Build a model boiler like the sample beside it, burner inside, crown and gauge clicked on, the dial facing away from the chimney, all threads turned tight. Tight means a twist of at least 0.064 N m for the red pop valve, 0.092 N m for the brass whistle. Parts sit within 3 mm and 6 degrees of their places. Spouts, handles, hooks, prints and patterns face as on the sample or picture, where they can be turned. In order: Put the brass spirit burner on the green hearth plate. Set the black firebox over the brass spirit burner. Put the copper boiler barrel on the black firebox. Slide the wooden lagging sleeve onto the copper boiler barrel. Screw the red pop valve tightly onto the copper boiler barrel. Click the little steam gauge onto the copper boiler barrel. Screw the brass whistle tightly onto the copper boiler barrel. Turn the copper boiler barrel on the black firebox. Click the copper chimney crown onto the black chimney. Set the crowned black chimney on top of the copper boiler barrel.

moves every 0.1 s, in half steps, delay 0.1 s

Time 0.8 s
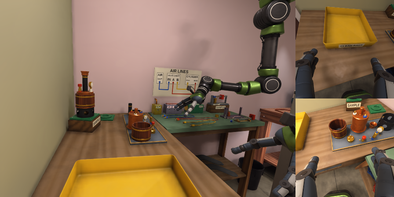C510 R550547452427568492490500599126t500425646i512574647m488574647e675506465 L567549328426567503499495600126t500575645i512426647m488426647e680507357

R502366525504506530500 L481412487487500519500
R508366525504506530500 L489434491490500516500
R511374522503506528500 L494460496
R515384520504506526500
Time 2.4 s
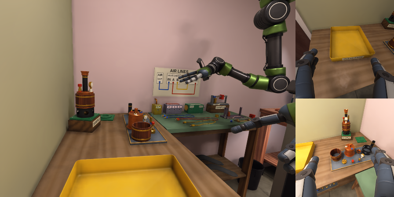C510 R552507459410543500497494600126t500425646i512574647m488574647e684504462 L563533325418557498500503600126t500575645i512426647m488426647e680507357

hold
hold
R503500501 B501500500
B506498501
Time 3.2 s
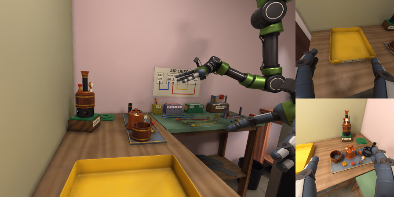C510 R546506458410543499496494600126t500425646i512574647m488574647e678504463 L557532325418557497498503600126t500575645i512426647m488426647e674507358

B551483509
B555481510
B557480511
B558480511
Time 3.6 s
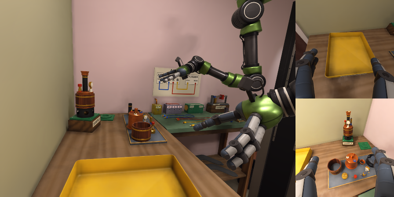C510 R519508458410543496493494600126t500425646i512574647m488574647e654504466 L534533325418558495496503600126t500575645i512426647m488426647e653507361

B556480510
B552481510
B547483509
B541486508
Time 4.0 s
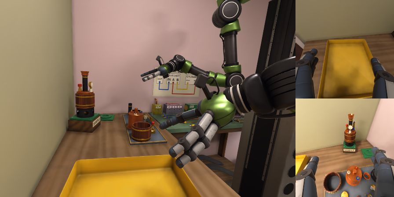C510 R492508457410544493490495599126t500425646i512574647m488574647e627504469 L512533325419558492492503600126t500575645i512426647m488426647e630507364

B532489506
B522492504
B512496502
hold
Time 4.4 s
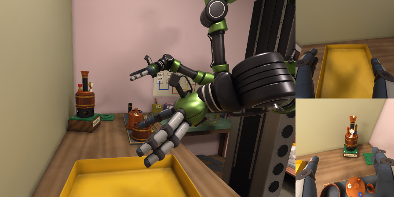C510 R478508456410544492488495599126t500425646i512574647m488574647e611504471 L500533324419558491491503600126t500575645i512426647m488426647e616507366

hold
hold
hold
hold
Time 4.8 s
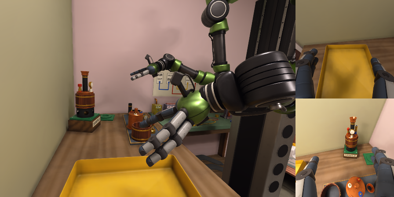C510 R480507456410543492489494599126t500425646i512574647m488574647e610504470 L502533324418557491491503600126t500575645i512426647m488426647e615507366

hold
hold
hold
hold
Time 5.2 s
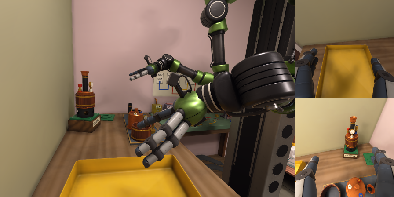C510 R478508456410543492488494599126t500425646i512574647m488574647e610504471 L500533324419558491491503600126t500575645i512426647m488426647e614507365

R504498501 L504498501
R502508500e498510500 L502508500e498510499
R500524500e498526500 L500524500e498526499
R500544500e500542500 L500544500e500542500
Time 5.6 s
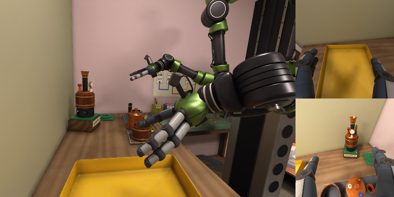C510 R479508456410543492488494599126t500425646i512574647m488574647e610504471 L501534324419557491491503600126t500575645i512426647m488426647e615507366

R500558502e502550500 L500558502e500550500
R502562501e502552500 L502562501e500552500
R502558501e502552500 L502558501e500552500
R504552501e500552500 L502552501e500552500
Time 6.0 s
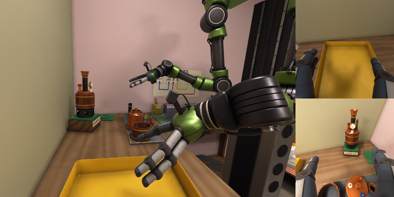C510 R478518456410543492488495599126t500425646i512574647m488574647e610512471 L500544324419558491491503600126t500575645i512426647m488426647e614515366

R502550501e500552500 L502548500e500552500
R502542501e498554500 L502540500e500552500
R500526502e496542501 L502526500e500540498
hold
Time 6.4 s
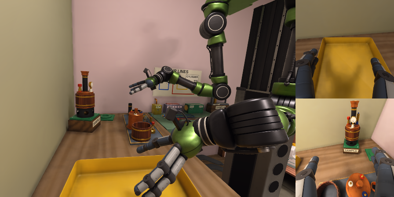C510 R478527456410543492488494599126t500425646i512574647m488574647e610523471 L500552324419557491491503600126t500575645i512426647m488426647e614526365

L502502501
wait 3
R502500500
R506500499500500498500
R515498501501500494500
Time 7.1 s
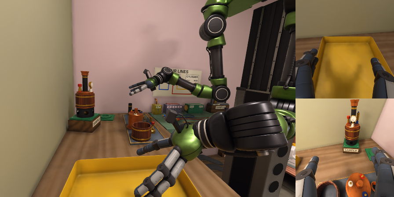C510 R478527456410543492488494599126t500425646i512574647m488574647e610524471 L500553324419557491491503600126t500575645i512426647m488426647e614526365

R525496502501500485500t500506500i500494500m500494500
R540496503502500475500t500512500i500488500m500488500
R552498502502502465500
R560502502503502458500t500511499i500490499m500490499
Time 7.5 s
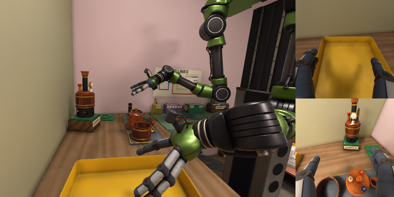C510 R482527456414550492488495599120t500430646i512568647m488568647e610524471 L500553324419557491491503600126t500575645i512426647m488426647e614526366

R562506502504502456500t500511500i500489500m500489500
R563512504504502456500t500511500i500489500m500489500
R563516504504502456500t500512500i500488500m500488500
R561522504504502454500t500511500i500489500m500489500
